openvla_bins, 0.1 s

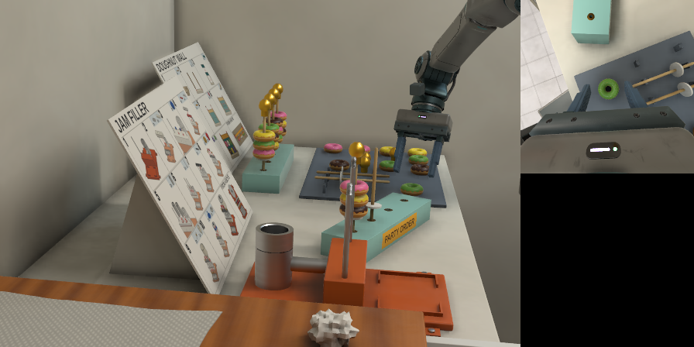R 322 -10 1640, -24 95 -20, -90 -14 41, 62. Base. Camera 485, 2 -96 -27

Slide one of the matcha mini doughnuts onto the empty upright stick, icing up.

127 133 129 128 128 128 145 128 128 128
